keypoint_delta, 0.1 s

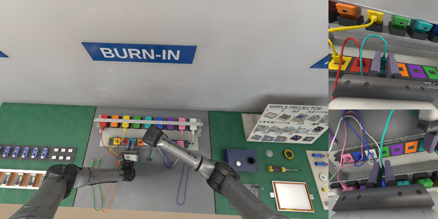R -51 788 112, 0 100 0, -100 0 5, 11. L -200 870 124, 5 7 100, 100 0 -5, 15. Base. Head 0 69. Camera 942, 0 93 36, 100 0 0

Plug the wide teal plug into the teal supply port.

R500500500489500500511500499 L500509500485500501515500499 B500500500
